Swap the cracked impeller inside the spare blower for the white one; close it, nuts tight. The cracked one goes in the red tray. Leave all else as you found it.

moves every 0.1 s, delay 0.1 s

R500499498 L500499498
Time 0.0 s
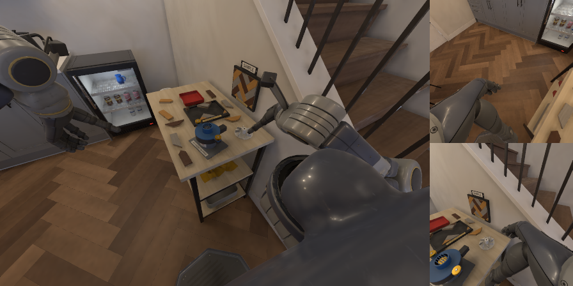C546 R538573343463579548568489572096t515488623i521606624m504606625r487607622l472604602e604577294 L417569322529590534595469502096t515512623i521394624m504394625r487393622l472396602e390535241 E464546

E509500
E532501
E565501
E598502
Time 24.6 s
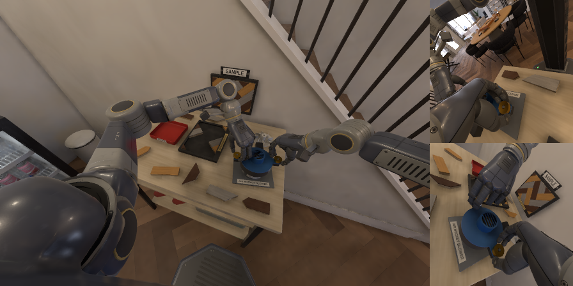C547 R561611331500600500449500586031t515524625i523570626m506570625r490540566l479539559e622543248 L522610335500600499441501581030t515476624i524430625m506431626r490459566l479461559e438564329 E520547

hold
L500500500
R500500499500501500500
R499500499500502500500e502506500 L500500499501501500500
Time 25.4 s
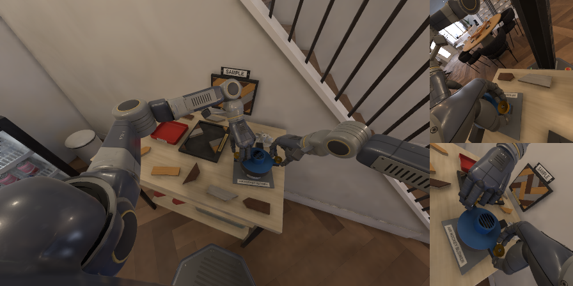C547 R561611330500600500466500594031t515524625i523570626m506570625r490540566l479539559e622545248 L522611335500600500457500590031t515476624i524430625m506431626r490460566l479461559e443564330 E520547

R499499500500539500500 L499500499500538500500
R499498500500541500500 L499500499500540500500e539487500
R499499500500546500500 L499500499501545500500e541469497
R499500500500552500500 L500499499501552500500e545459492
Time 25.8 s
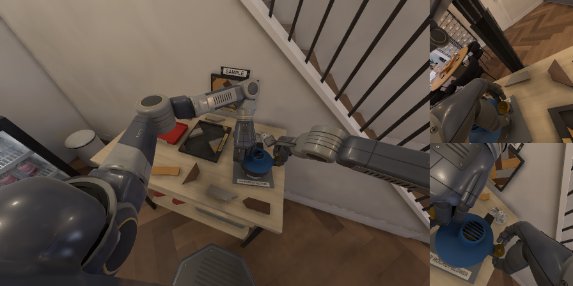C547 R561611330500600500533501594031t515524625i523570626m506570625r490540566l479539559e615542260 L521611335500600500523500597031t515476624i524430625m506431626r490460566l479461559e462557331 E520547

R499499500500555500500 L500499499500555500500e544458487
R499499499500556500500 L500499499500555500500e536464485
R499500498500555500500 L499499498501552500500
R499500498499539499500 L499500497501534500500
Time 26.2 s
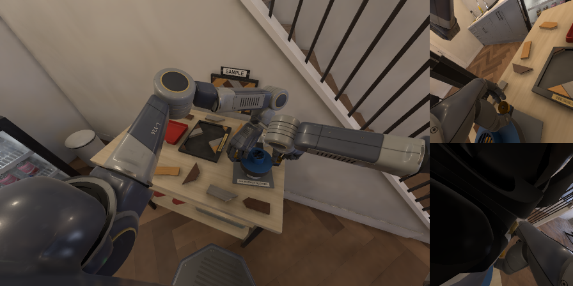C547 R561610331500600501592500539031t515524625i523570626m506570625r490540566l479539559e600544278 L521610335500600501587499550031t515476624i524430625m506431626r490460566l479461559e476542326 E520547

R498500499499517500500 L499500498500513500500
R499500499
hold
hold
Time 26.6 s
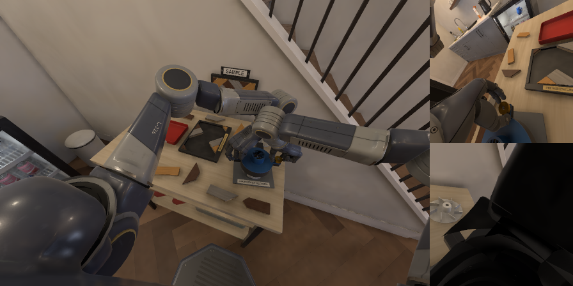C547 R561610330500600501597500525031t515524625i523570626m506570625r490540566l479539559e597545280 L521610335500600501592500539031t515476625i524430625m506431626r490460566l479461559e477542326 E520547

R499499499500501500500 L499499498500500500500
R499499499500500500500 L499500499
hold
R500500499
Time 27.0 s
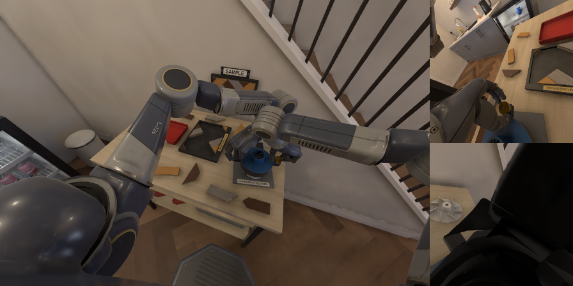C547 R560610330500600500597500525031t515524625i523570626m506570625r490540566l479539559e597545280 L521610335500600500592500539031t515476625i524430625m506431626r490460566l479461559e477542326 E520547

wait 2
Rt500502500i500497500m500499500 Lt500499500m500501500
Rt500506500i500493500m500495500 L500499499t500494500i500504500m500506500
R500499500m500495500e497492500
Rt500503500i500493500m500495500e497488499 Lt500499500i500504500m500506500
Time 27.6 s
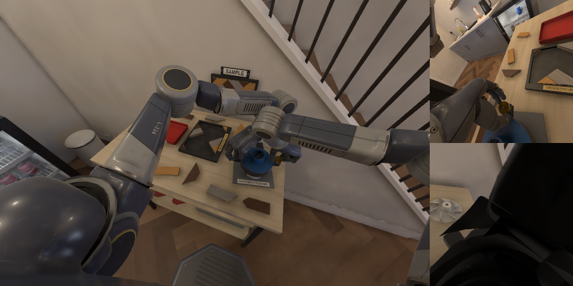C547 R561610330500600500597500525025t515527625i524566626m506567625r490540566l479539559e597544280 L522610335500600500592500539026t515474625i524432625m506434626r490460566l479461559e477542326 E520547

R500499499500498500500t500504499i500497499m500499500 L499499499500498500500t500501499i500504500m500501499
R499499499500490500500t501510497i499495498m500497498r500500499l500501499 L499499500500490500500i500505500e501501500
R499499499500480500500t501516495i499493497m500495497r500500497l501501498 L500499501500480500500t500498499i499500500m500502499
R499499499501467500500t501517495i499491497m500494497l501501497 L500499500500467499500t500492499i499502499m500505499e492506504
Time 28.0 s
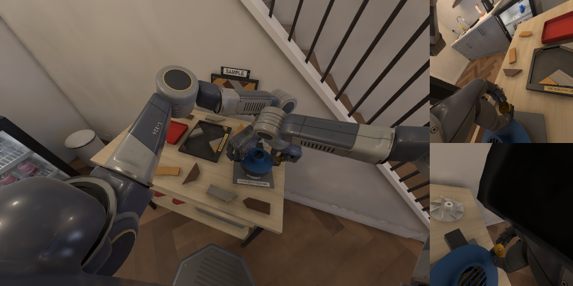C547 R561610330500600500594500535023t515527625i524565626m506566625r490540565l478539558e599541278 L522610335500600500587500549025t515475624i524436626m506435625r490460566l479461559e477542326 E520547

R500499500501458500500t501515496r500500497 L500500499500458499500t501487498i499504499m500508498r500500497l500500498
R500499500500454500500r500500497l500500498 L499499499500454500500t502485497i499507498m500508497l501500497e478506507
R500499500500453500500r500500497l500500498 L499499500500453500500t502488497i499506498r500500497
R499498499501453500500e530505461 L499500500500453499500t502490498m499506498r500500497l501499498e465501505
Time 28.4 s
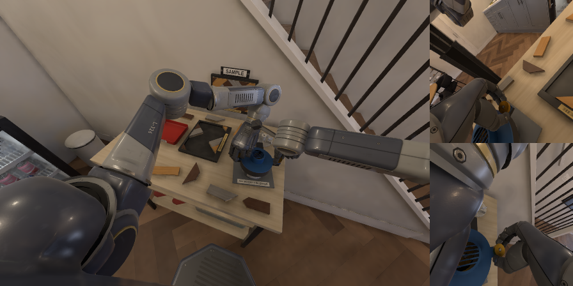C547 R561611330500600499555501584022t515528624i524564626m507565625r491540561l479540555e612541264 L522610335500600501542499591022t514473624i523435625m507436626r490460563l479461557e467545329 E520547

R499498499501454500500r500500497l500501498 L498499499500453499500t502488497m499507497l501500498
R499499500501457500500e519509469 L498499499500457500500t502487496r500500497l500500498
R499498500501461500500r500501498l500501498 L499500499500462500500t503486496i499507498m500508497l500500498e460514502
R499498500501466500500t501511497i499494498m500497499r499501498l500501498 L499499499500466499500r500499497l500500498
